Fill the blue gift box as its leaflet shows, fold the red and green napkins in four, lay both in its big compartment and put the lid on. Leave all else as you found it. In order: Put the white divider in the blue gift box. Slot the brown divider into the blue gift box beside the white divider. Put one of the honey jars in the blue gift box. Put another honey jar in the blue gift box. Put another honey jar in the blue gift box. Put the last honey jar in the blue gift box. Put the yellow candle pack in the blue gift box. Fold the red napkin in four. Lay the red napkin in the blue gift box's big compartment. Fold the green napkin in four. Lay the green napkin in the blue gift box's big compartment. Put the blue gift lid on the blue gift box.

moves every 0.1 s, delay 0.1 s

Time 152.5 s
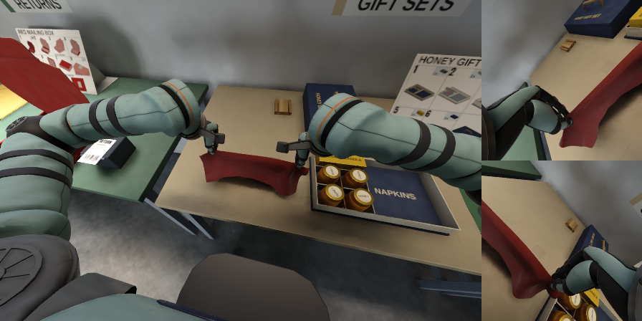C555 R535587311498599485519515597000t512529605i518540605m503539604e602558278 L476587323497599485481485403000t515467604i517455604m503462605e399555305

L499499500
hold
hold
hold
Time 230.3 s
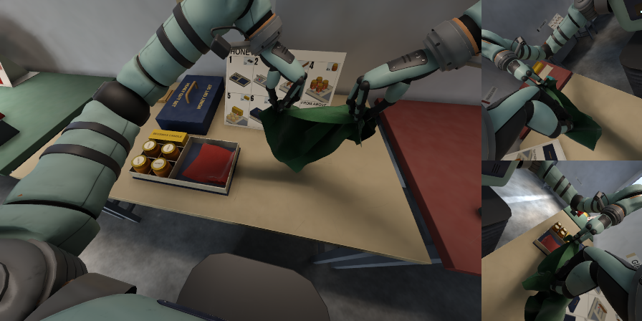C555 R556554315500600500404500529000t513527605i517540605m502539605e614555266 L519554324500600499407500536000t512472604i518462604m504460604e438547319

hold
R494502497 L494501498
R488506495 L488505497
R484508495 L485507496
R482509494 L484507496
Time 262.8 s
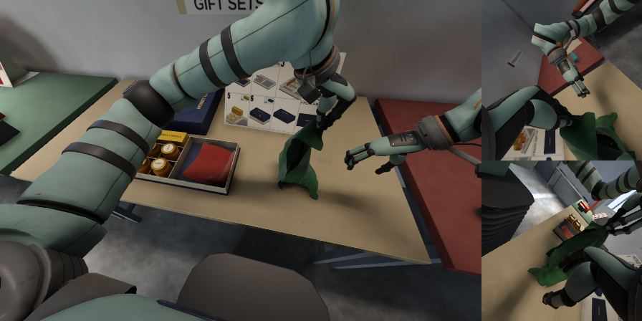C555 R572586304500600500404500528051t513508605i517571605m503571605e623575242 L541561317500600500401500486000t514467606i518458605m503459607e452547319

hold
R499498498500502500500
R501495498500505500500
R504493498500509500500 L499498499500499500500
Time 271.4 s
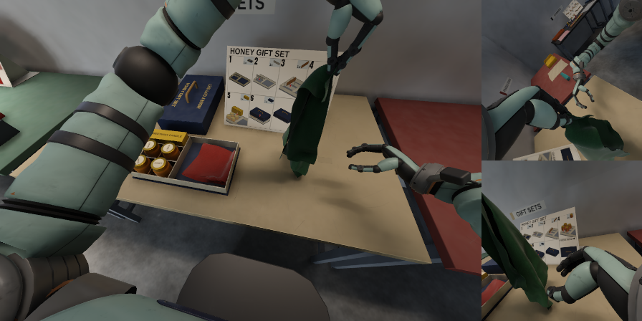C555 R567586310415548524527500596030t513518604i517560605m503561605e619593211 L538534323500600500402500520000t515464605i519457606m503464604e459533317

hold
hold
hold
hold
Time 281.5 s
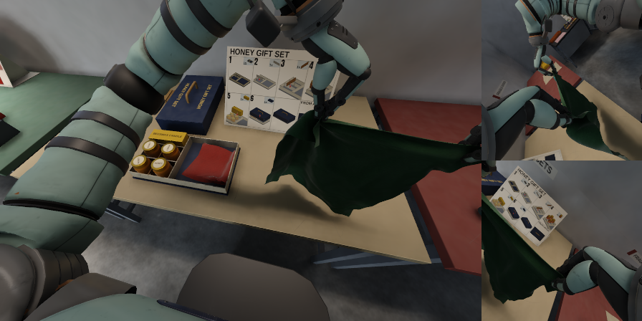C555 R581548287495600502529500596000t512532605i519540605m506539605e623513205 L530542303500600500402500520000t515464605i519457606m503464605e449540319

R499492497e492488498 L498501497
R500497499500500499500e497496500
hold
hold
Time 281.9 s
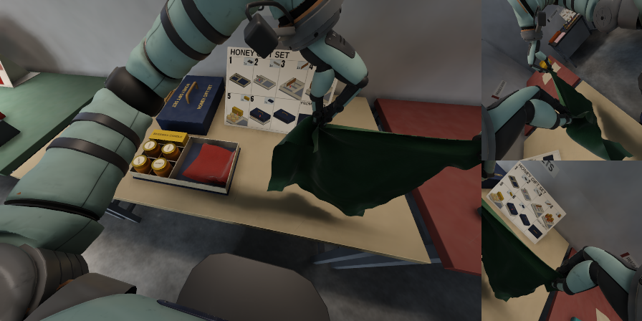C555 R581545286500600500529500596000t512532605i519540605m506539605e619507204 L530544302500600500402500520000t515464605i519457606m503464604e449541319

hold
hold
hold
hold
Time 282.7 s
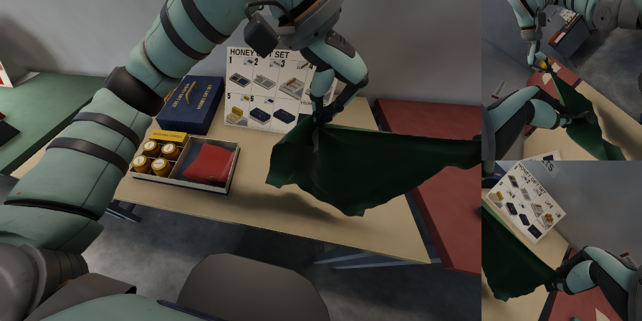C555 R581545286501600500529500596000t512532605i519540605m506539605e618507204 L530543302500600500402500520000t515464605i519457606m503464604e449541319

hold
hold
hold
hold
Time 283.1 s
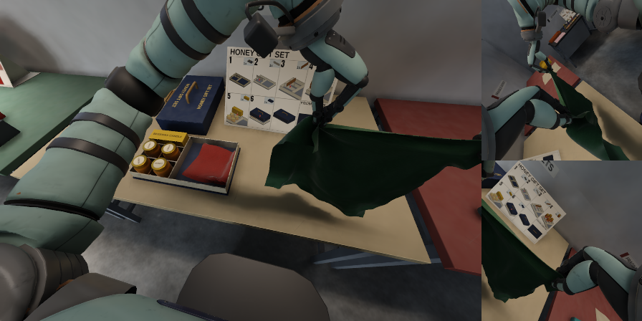C555 R581545286501600500529500596000t512532605i519540605m506539605e618507204 L530543302500600500402500520000t515464605i519457606m503464604e449541319

hold
hold
hold
hold
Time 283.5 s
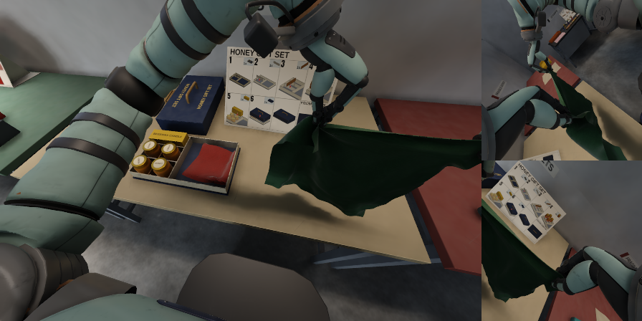C555 R581545286501600500529500596000t512532605i519540605m506539605e618507204 L530543302500600500402500520000t515464605i519457606m503464604e449541319

hold
R498502499 L497510499
R497506499 L496522499
R497511500500499500500 L496525499
R497516502 L497525501
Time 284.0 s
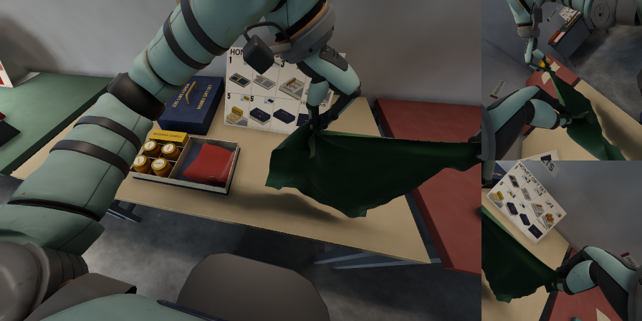C555 R580546286500600500529500596000t512532605i519540605m506539605e618506204 L529548302500600500402500520000t515464605i519457606m503464604e447545320

R498520506 L499524505501499500500e498525499
R499521510500499501500 L500523510
R501520516500498501500 L502520516500498500500
R503518521 L504518521500498500500
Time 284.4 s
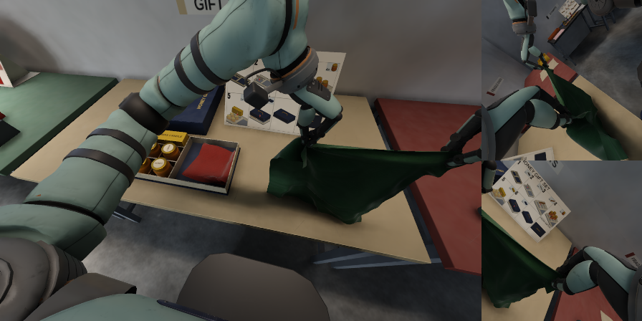C555 R580555289500600500528500596000t512532605i519540605m506539605e617504206 L529559304500600500402500519000t515464605i519457606m503464604e446554319

R505517523501499500500 L505517524500498500500
R506516524501498500500 L505516525501497500500
R506517525 L505517525501497500500
R506518525501498500500e496499528 L506518525500497500500
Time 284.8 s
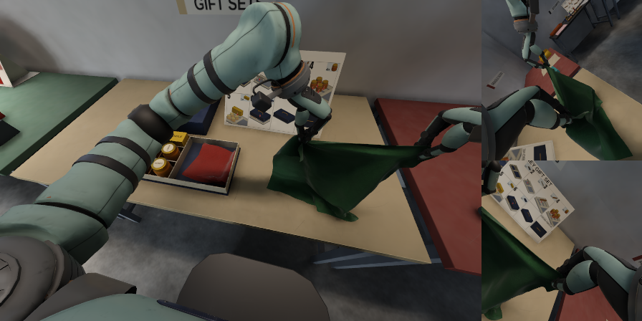C555 R582563299500600499526501597000t512532605i519540605m506539605e612498214 L532567314500600500401500515000t515464605i519457606m503464604e447560318

R506519524e501506528 L506518525500497500500
R506520523501499501500e502509527 L505519524501497500500
R506520522501499501500e503512526 L505520523501497500500
R506520521501499500500e504515525 L505520523501497500500
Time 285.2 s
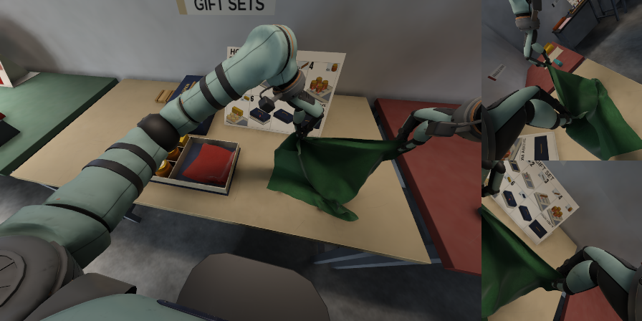C555 R585572310500600499524501597000t512532605i519540605m506539605e611499226 L535576325500600500401500511000t515464605i519457606m503464604e449565317

R506520521501498500500e504517524 L505519521501497499500
R506519521e504518523 L504519521501497499500
R505518519501499501500e502517522 L504518520501497500500
R505517518501499501500e499513520 L503516519501497500500
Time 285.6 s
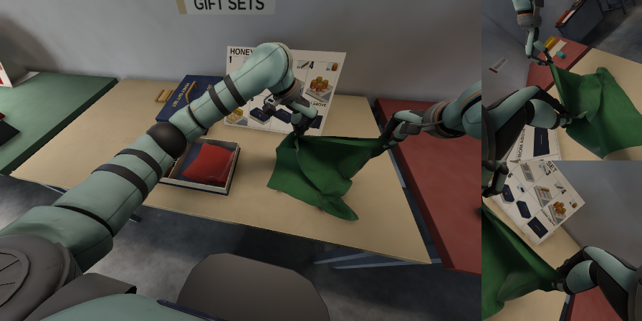C555 R587580320500600499521501598000t512532605i519540605m506539605e612505236 L537585335500600500400500507000t515464605i519457606m503464604e452570315

R505515517501498500500 L503514517500496500500
R504514515 L503513516500496500500
R504512513501499500500 L502512514501497499500
R503510511501499500500 L501510512501497500500
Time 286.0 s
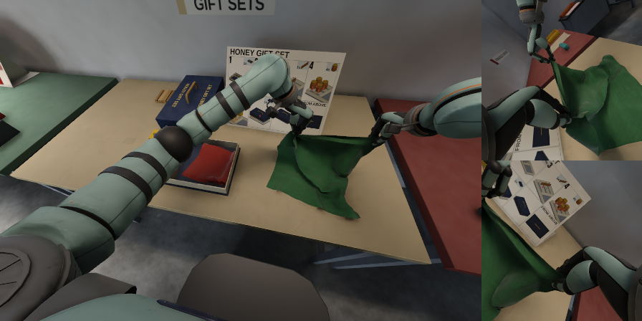C555 R589588328500600499519501598000t512532605i519540605m506539605e610509244 L539592343500600499400500502000t515464605i519457606m503464604e456572314

R501505506 L500505506
R501501501
hold
hold
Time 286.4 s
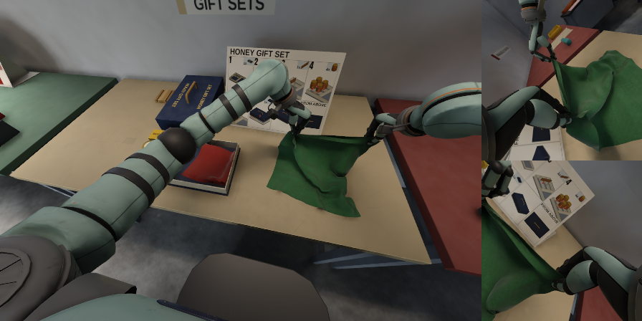C555 R590591332500600500518500598000t512532605i519540605m506539605e609511247 L540596347500600500400500499000t515464605i519457606m503464604e457572313

R499498499
hold
Re503506501
Re510514498
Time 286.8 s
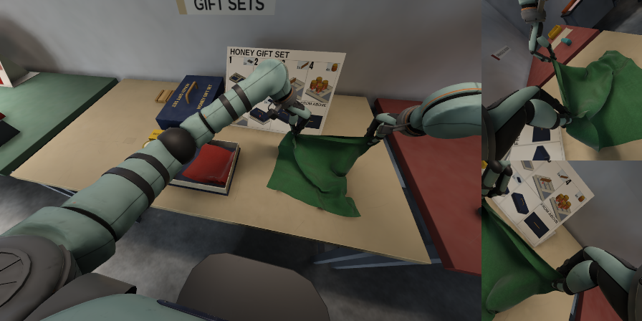C555 R590591332500600500518500598000t512532605i519540605m506539605e609511247 L540595347500600500400500499000t515464605i519457606m503464604e457572313

Re512518498 L499498499
R499498499500499500500e511518498
Re510518498
Re508515498
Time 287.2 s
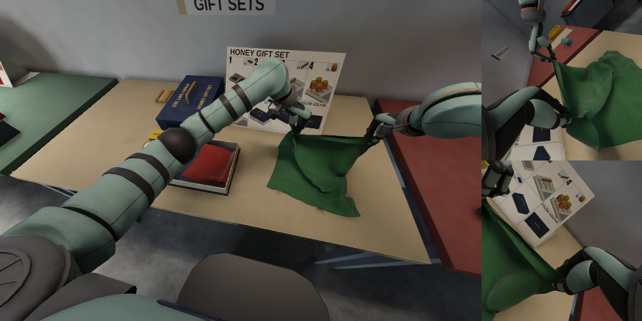C555 R590591332500600500517500598000t512532605i519540605m506539605e614517246 L540595347500600500400500499000t515464605i519457606m503464604e457572313

R499498499
hold
hold
hold
R499502502 L499504502500496499500
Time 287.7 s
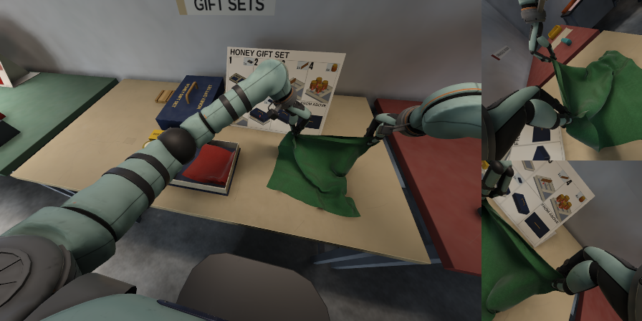C555 R590591332500600500517500598000t512532605i519540605m506539605e616521245 L540596347500600500400500499000t515464605i519457606m503464604e457572313

R499505505 L500511504500492499500
R499508507 L501516507500489500500
R499508507 L501517508500487500500
R499507506 L501515506500489500500
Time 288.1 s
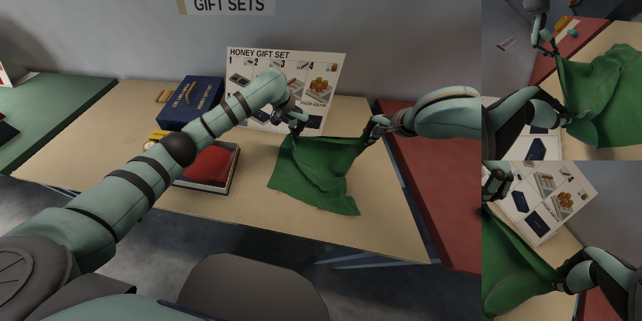C555 R590595335500600500517500598000t512532605i519540605m506539605e614522249 L541602350500600500401500484000t516464605i519457606m503464604e457576312

R498504505 L500511504501492500500
R498501502 L499505502501495499500
hold
L499498499500500500500
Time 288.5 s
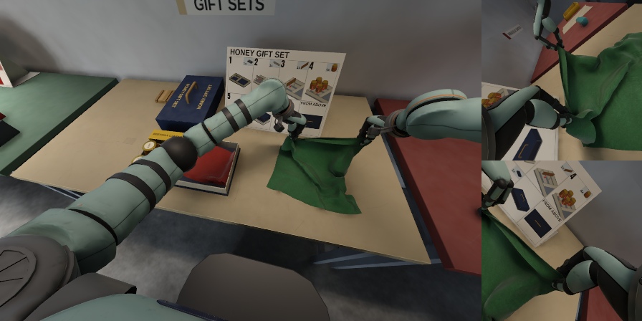C555 R590597336500600500517500598000t512532605i519540605m506539605e613522250 L541606351501600500403501476000t516464605i519457606m503464604e457577311

hold
hold
Rt503523490i497487494m498492496 Lt500478489m501505497
Rt502513495i498496498m497500499 Lt499488494i499506497m500497499
Rt501494499i499513501m498515501 Lt497509500i500489501m499483502
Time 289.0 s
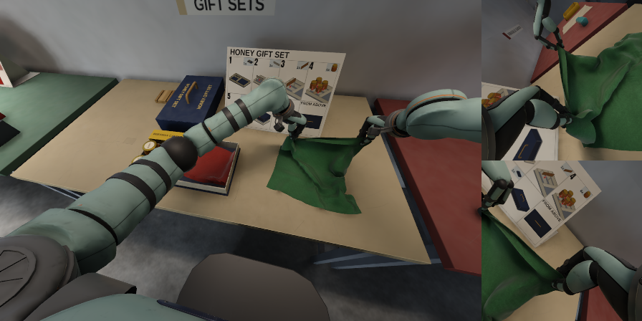C555 R590597336500600500517500598000t512532605i519540605m505540605e613522250 L542606351500600500403500476000t516464605i519457606m504464605e457577311

Rt501480500i501525501m499524502 Lt497521500i499480500m499474501
Rt501477500i500526500m500526500 Lt497527500i499478499m500472501
Rt500483500m500516499 Lt499520499i499484498m501483499
R499499499t500493500i499507499 Lt499510499i499492499m501491499
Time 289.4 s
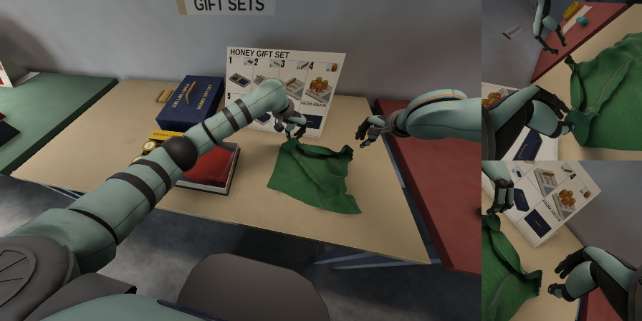C555 R590597336500600500517500598036t513515605i518564606m504564606e613522250 L542606351500600500403500476034t513484605i518437606m503437606e457577311

Lt500503500m500497500
hold
hold
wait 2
L499496499
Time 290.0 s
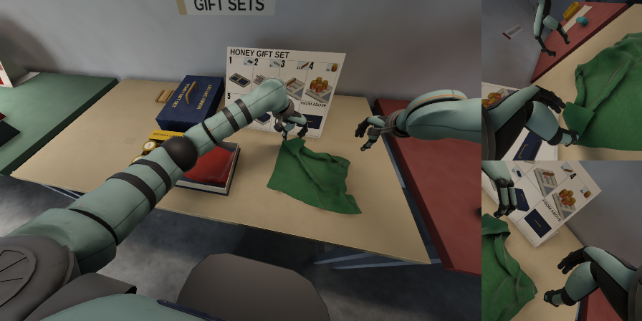C555 R590597336500600500517500598044t512511605i518567605m504567605e613522250 L542606351500600500403500476045t513489605i517432605m503432605e457577311

R499496499e496496503 L499492499
R499494499e495495504 L498488499
R498493499e495494503 L498483498
R498492498e497495501 L499481499
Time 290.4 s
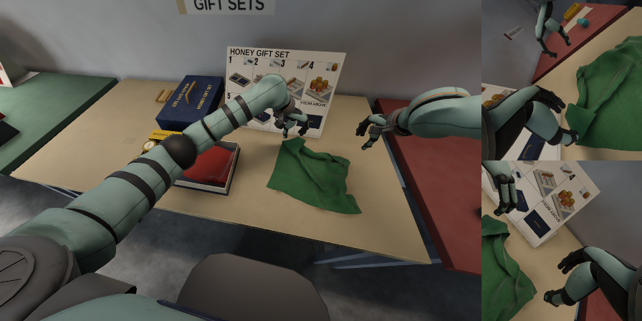C555 R590596336500600500517500598044t512511605i518567605m504567605e612520250 L541602351500600500403500476045t513489605i517432605m503432605e457576311

Re498497501 L499486499
hold
hold
R499498500
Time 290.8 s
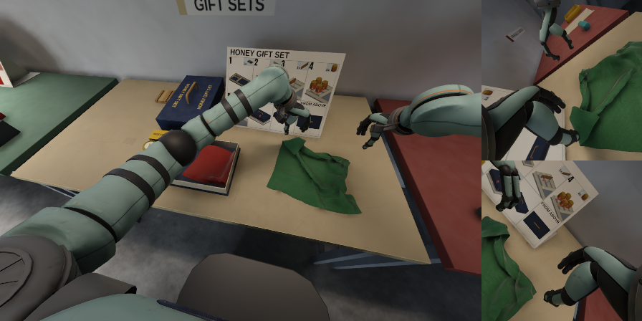C555 R590595336500600500517500598044t512511605i518567605m504567605e612519250 L542598351500600500403500476045t513489605i517432605m503432605e457574313

hold
R499498499
R503497496500500498500
R515493490499500495500
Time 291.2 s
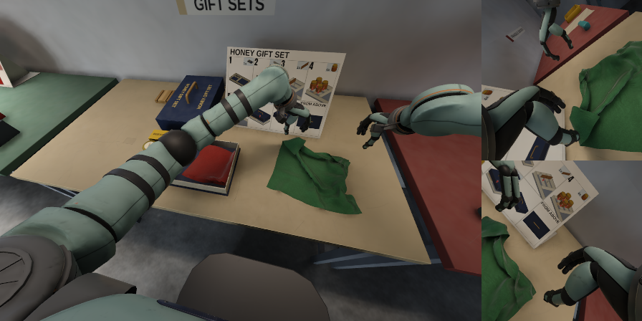C555 R590595336500600500517500598044t512511605i518567605m504567605e612519250 L542598351500600500403500476045t513489605i517432605m503432605e457574312

R530487481498499490500
R543484469496498486500e510488474
R553482457493498483500e513487463
R557483446491499483500e517493454
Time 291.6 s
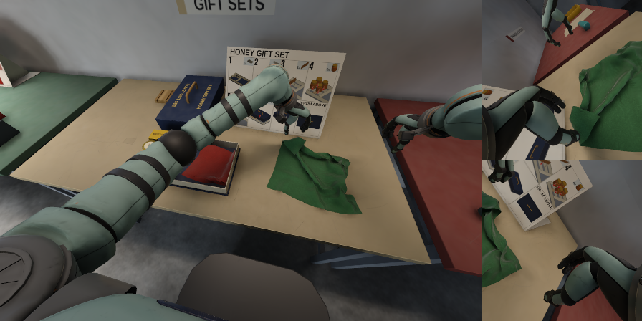C555 R606589326517599496515501599044t512511605i518567605m504567605e616515242 L542598351500600500403500476045t513489605i517432605m503432605e457573312

R555488437489499485500e519502446
R546496432489499489500e520515442
R532506436491501495500e520530444
R516514447495504502500e517543451
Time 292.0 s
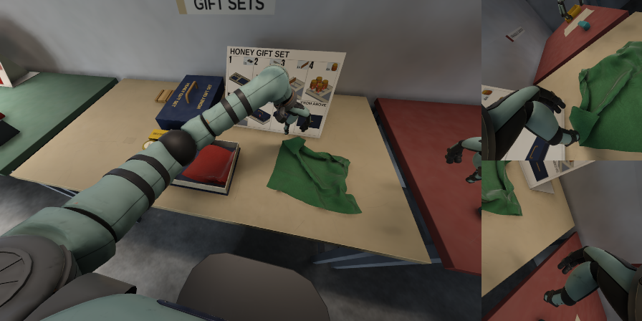C555 R629586299535592484515512598044t512511605i518567605m504567605e625518217 L542598351500600500403500476045t513489605i517432605m503432605e457574313

R499521462499505507500e513555463 L498499500
R482526479502504511500e510567476
R467526494504502512500e504571491
R455523506505498512500e499571508
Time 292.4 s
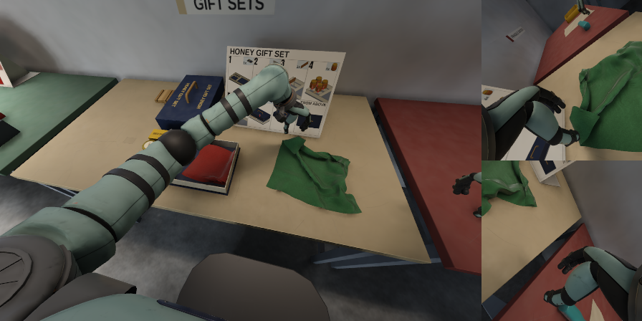C555 R626596285522596483519513597044t512511605i518567605m504567605e630543199 L541598351500600500403500476045t513489605i517432605m503432605e457573313

R447517515505495512500e494570520
R442509519506492511500e489563528
R443503520507491509500e486554531
R449497518506491507500e485542531
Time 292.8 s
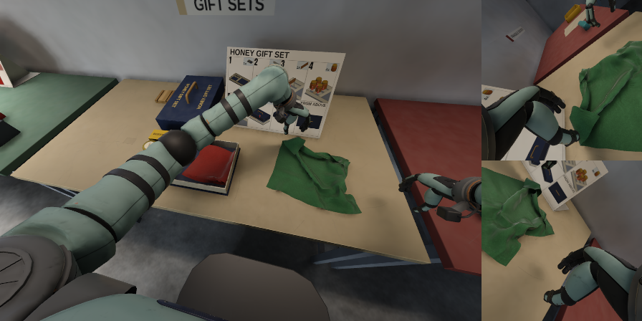C555 R600604294506600493507506600044t512511605i518567605m504567605e627578209 L541598351500600500403500476045t513489605i517432605m503432605e457574313

R458494514505492505500e486532528
R469493510504494504500e489522521
R482495505503496503500e493512512
R492497501e497505504
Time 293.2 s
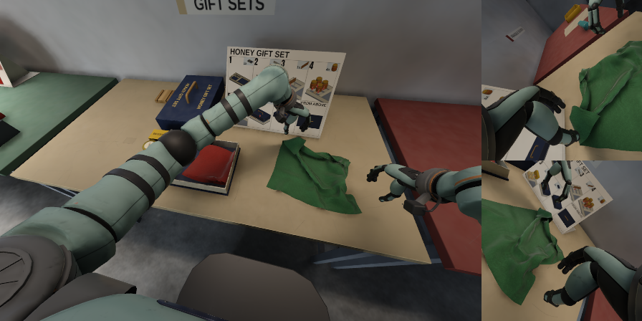C555 R586602299501600499498501600044t512511605i518567605m504567605e623586217 L542598351500600500403500476045t513489605i517432605m503432605e457574313

hold
R500498499
hold
hold
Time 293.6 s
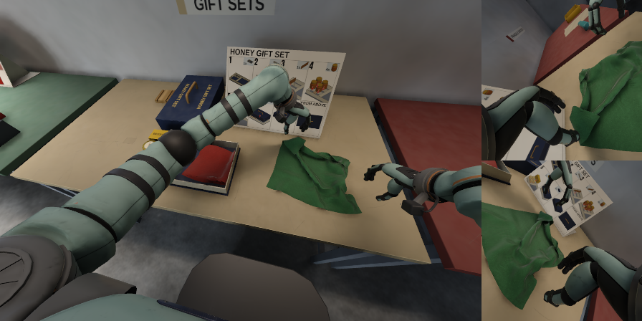C555 R585602299500600500497500600044t512511605i518567605m504567605e622588218 L542598351500600500403500476045t513489605i517432605m503432605e457574313

hold
R498500499t500501500i500499500m500499500 L497501494500496500500t500499500i500501500m500501500
R496502499 L494504488500491500500
R495504498 L492507483500487500500e488516495
R494505498 L490509479500484500500t500499500
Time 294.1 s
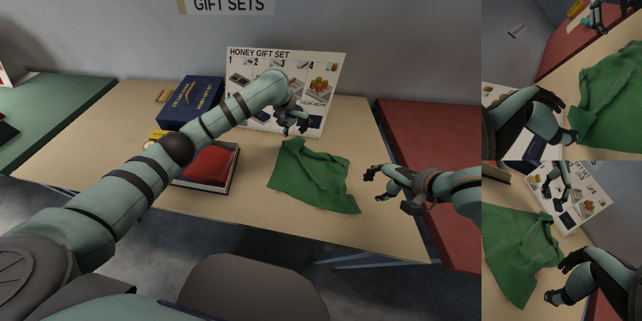C555 R585603299500600500497500600043t513511605i518567605m504567605e622588218 L540599349500600500405500470044t513489605i517433605m503433605e455576312

R494506498 L490510477500483500500
R493508498 L490510477500483500500
R492509499 L490510478500483500500
R491510499 L490510478499483500500
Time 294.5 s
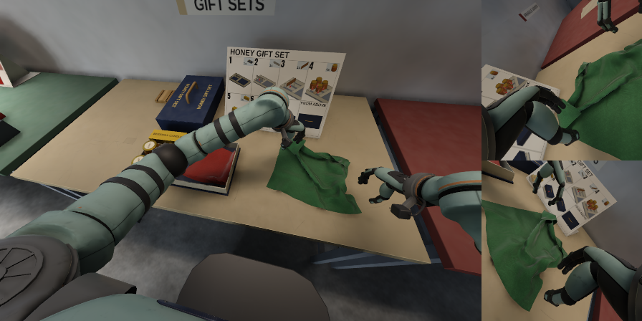C555 R583606298500600500497500600042t513512605i518567605m504567605e620591217 L537604340500600501415501447043t513488605i517433605m503433605e449583310

R491510498 L490510477499483500500
R492509498500500499500 L490510477500483500500
R493508498 L490510477500483500500
R493507498 L490510477499483500500
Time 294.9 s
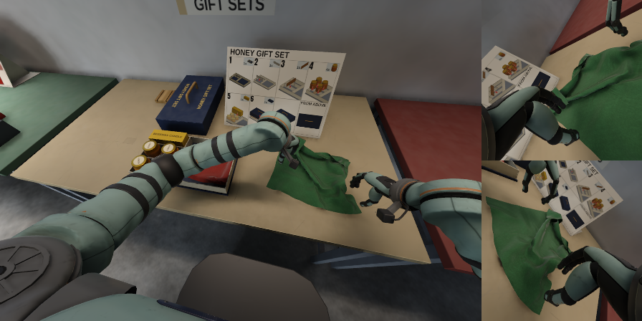C555 R580611298500600500497500600042t513512605i518567605m504567605e618594217 L533609330501600501432501427043t513488605i517433605m503433605e446590306

R494506498 L490510478499483500500
R495505499e493509500 L491509479500484501500
R496503499e494507501 L492507483500487501500
R497501499 L495505488500491500500
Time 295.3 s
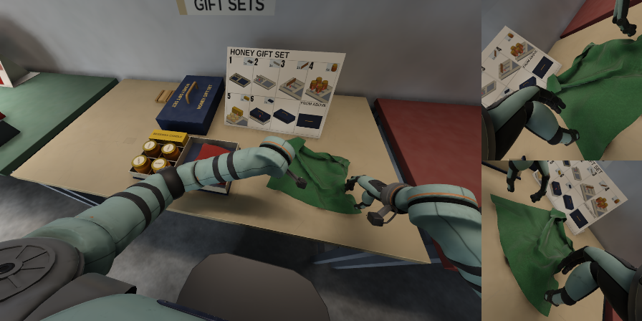C555 R577615298500600500497500600042t513512605i518567605m504567605e616598216 L529614321500600500453500412043t513488605i517433605m503433605e447597301

L497502494500495500500
R498499500
L499498499
hold
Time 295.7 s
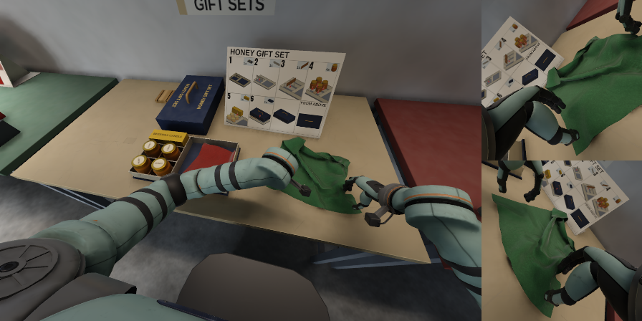C555 R577616298500600500497500600042t513512605i518567605m504567605e615598217 L528616318500600500460500408043t513488605i517433605m503433605e449600298

hold
Le495486513
Le492472524
Le492466526
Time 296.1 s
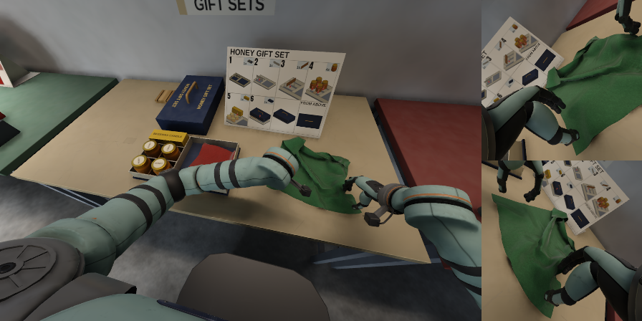C555 R577616298500600500497500600042t513512605i518567605m504567605e615598217 L528616318500600501460501408043t513488605i517433605m503433605e448597300

Le494465524
Le497476515
hold
hold
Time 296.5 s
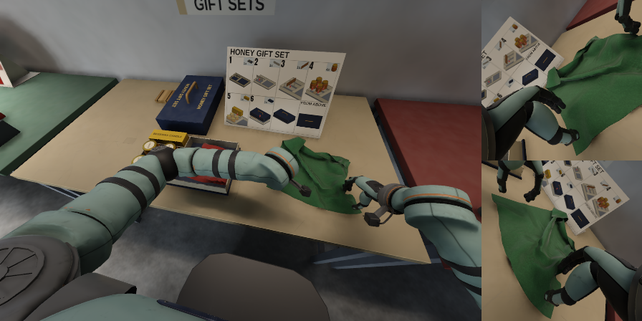C555 R577616298500600500497500600042t513512605i518567605m504567605e615598216 L528616318500600500460500408043t513488605i517433605m503433605e445584310

hold
R498507497t500502500i500498500m500498500 L498507498t500498500i500503500m500502500
R498515495500501500500t500506500i500497500 L497515497t500495500
R498517495t500502500i500498500 L498517498t500498500i500502500m500502500
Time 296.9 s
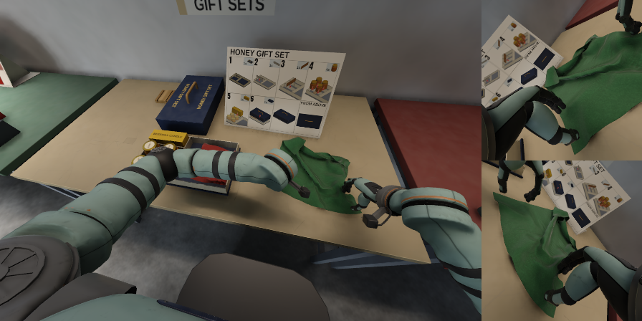C555 R576618297500600500497500600041t513512605i518566605m504566605e614599215 L527619317500600500460500408041t513487605i517434605m503434605e445585309

R499515498t500507499i500496500m500497500 L499515499t500494499i500504499m500502499
R499511499t500499500i501500500m499500500 L499511499t500501500i501500500m500501500
R499507499i500501500m500501500 L499507499i500499500
R499503499m500501500 L499503499
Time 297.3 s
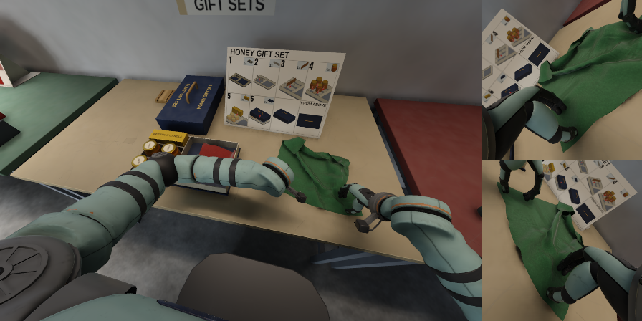C554 R576625297500600500498500600034t513517604i518564605m503564605e611602211 L527625317500600500460500408035t513484604i518436605m503436605e444588307

Rt500497500 Lm500499500
Rt500496500 Lt500503500
Rm500501500 Lt500504500
Rt500496500
Rt500504500i500496500m500496500 Lt500497501i500504501m500504501
hold
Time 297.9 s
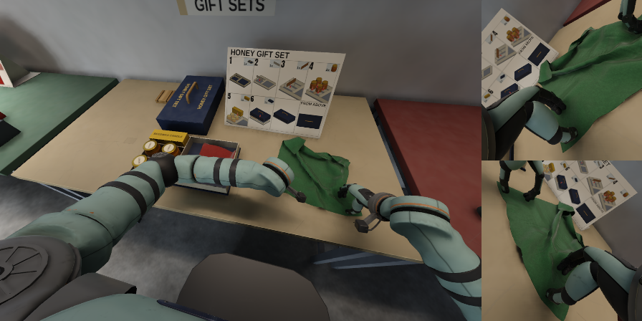C554 R576625297500600500498500600036t512515604i518564605m503564605e612602212 L528625318500600500460500408036t513484604i517435605m503436605e444588308

Ri500496500m500496500 Li500505500m500504500
R500502500500500500500t501504500i500496500m500496500 Lt500495500i500507500m500505500
Ri500496500m500496500 Lt500494500i500507500m500505500
Rt501504500i500496500m500496500 Li500506500m500505500
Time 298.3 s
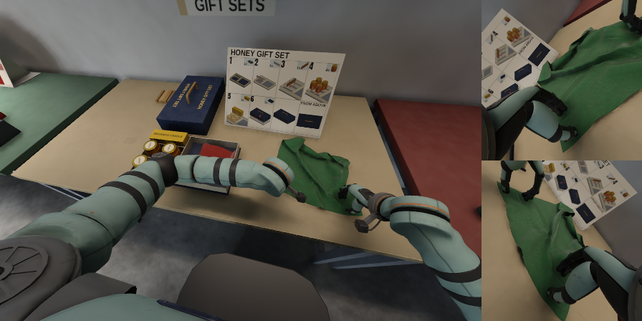C554 R576625297500600500498500600030t512518604i518560605m503560605e612602212 L528625318500600500460500408030t513483605i517440606m503440605e444588308

Ri500496500m500496500 Lt500494500i500507500m500505500
Rt500504500i500496500m500496500 L499502500t500494500i500507500m500505500
Rt500504500i500496500m500496500 Lt500493500i500507500m500505500
Rt500504500i500496500m500496500 Lt500493499i500507499m500505500
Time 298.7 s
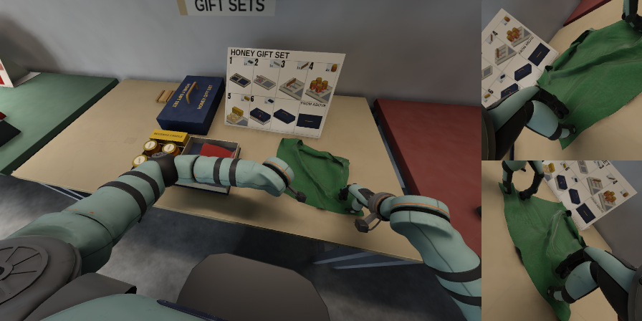C554 R577625297500600500498500600023t512520604i518556605m503555605e612602212 L528625318500600500460500408018t513478605i517448606m503447605e444588308

Rt500504500i500496500m500496500 Lt500493499i500507499m500505500
Rt500504500i500496500m500496500 Lt500493500i500507500m500505500
Rt501505500i500496500m500495500 Lm500505500
Ri500496500m500495500 Lt500495500i500505499m500505500
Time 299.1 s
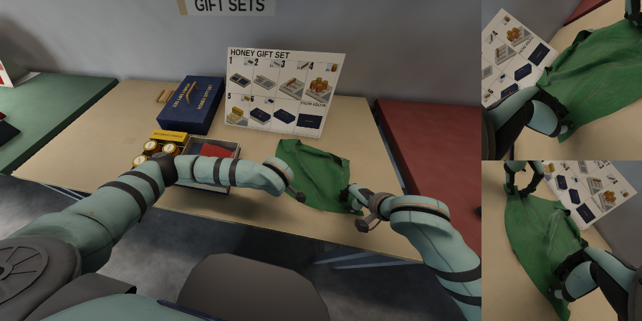C554 R576625297500600500498500600016t512522604i518551605m503550605e612602212 L527625318500600500460500408004t512471605i517456605m503453605e444588308

Rt501505500i500495500m500495500 L499503500t501493500i500504499m500505500
Rt500505500i500495500m500495500 Li500504499m500505500
Rt500505500i500495500m500495500 L499503500t501496499i500503499
Rt500505500i500495500m500495500 L500503500t501488496i499508497m500504498
